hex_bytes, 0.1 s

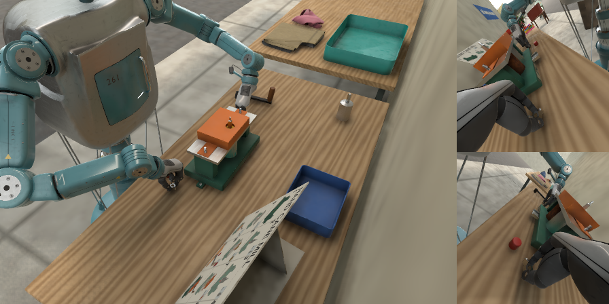R -169 780 662, 0 100 0, 69 0 72, 4, tips 16 33 124, 16 60 125, 7 44 63. L 60 780 1015, 0 100 0, 24 0 97, 4, tips 15 -34 124, 15 -61 125, 6 -45 63. Base. Camera 797, 1 69 72, 100 -1 0

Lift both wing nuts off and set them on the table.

7FD800804800800800FFF8008008008008008008008008008017FF804800800800FFF800800800800800800800800800800800800
